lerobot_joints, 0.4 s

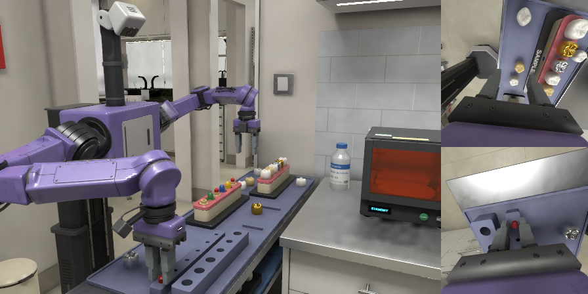R joints 148 94 33 112 -56 -113 -22, 413 -449 43, 0 0 -100, -98 18 0, 24. L joints 130 70 61 119 -37 -113 -18, 428 289 138, 0 0 -100, 98 -18 0, 55. Torso joints 749. Base. Camera 716 -1052 445, -28 94 -21, 96 28 -1
{"right_j1.pos": 148.2, "right_j2.pos": 94.4, "right_j3.pos": 33.4, "right_j4.pos": 112.5, "right_j5.pos": -55.6, "right_j6.pos": -113.3, "right_j7.pos": -22.2, "right_grip.pos": 25, "left_j1.pos": 130.3, "left_j2.pos": 69.8, "left_j3.pos": 61.5, "left_j4.pos": 118.6, "left_j5.pos": -36.8, "left_j6.pos": -112.8, "left_j7.pos": -17.6, "left_grip.pos": 59, "t1.pos": 749.4, "forward.pos": 0.0, "left.pos": 0.0, "turn_left.pos": 0.0}

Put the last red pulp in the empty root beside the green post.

{"right_j1.pos": 148.0, "right_j2.pos": 94.4, "right_j3.pos": 33.1, "right_j4.pos": 112.4, "right_j5.pos": -56.3, "right_j6.pos": -112.5, "right_j7.pos": -22.6, "right_grip.pos": 0, "left_j1.pos": 130.3, "left_j2.pos": 69.8, "left_j3.pos": 61.5, "left_j4.pos": 118.6, "left_j5.pos": -36.8, "left_j6.pos": -112.8, "left_j7.pos": -17.6, "left_grip.pos": 59, "t1.pos": 749.4, "forward.pos": 0.0, "left.pos": 0.0, "turn_left.pos": 0.0}
